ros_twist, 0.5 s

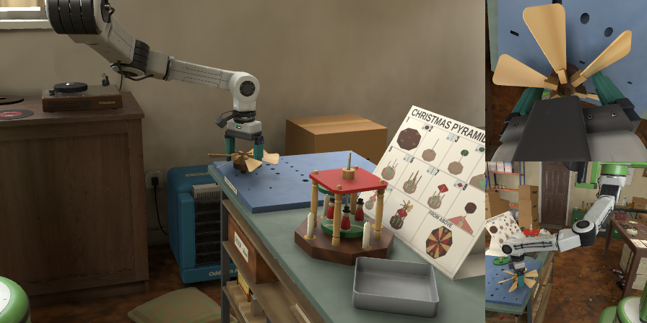R 662 412 57, 0 0 -100, 81 -58 0, 94. Base. Camera 752 -1243 571, -5 95 -30, 100 6 1

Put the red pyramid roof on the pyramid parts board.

twist: {linear: {x: 0.000, y: 0.000, z: 0.065}, angular: {x: 0.00, y: 0.00, z: 0.00}}
gripper: {position: 0.094}
cmd_vel: {linear: {x: 0.000, y: 0.000}, angular: {z: 0.000}}
